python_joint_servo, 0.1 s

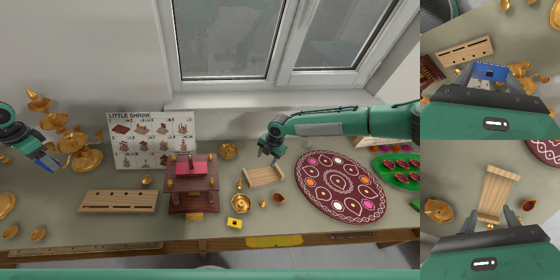R joints 92 38 -125 89 93 -56 -83, 612 -252 124, 0 1 -100, -74 -67 0, 61. L joints 79 86 -84 105 88 -85 -9, 474 558 288, 0 0 -100, 46 89 0, 76. Torso joints 737. Base. Head 0 47. Camera 134 11 768, 68 0 -73, 0 -100 1
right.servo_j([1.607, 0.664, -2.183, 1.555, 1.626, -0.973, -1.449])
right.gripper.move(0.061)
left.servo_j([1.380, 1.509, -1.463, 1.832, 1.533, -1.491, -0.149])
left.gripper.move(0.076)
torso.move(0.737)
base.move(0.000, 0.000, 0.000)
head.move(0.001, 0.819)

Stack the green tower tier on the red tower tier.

right.servo_j([1.607, 0.666, -2.183, 1.558, 1.625, -0.972, -1.447])
left.servo_j([1.381, 1.510, -1.463, 1.834, 1.531, -1.493, -0.150])
left.gripper.move(0.067)
base.move(0.006, -0.049, -0.054)
head.move(-0.001, 0.819)
